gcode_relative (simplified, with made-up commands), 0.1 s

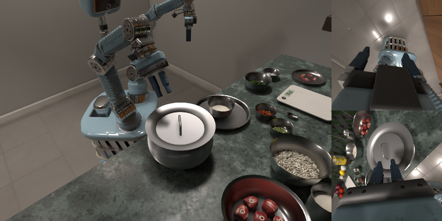R 347 -552 207, 41 -49 -77, -90 -8 -43, 24. L 424 202 117, 0 0 -100, 0 -100 0, 94. Camera 429 -1143 606, -10 77 -63, 99 9 -5

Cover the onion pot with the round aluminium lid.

M2
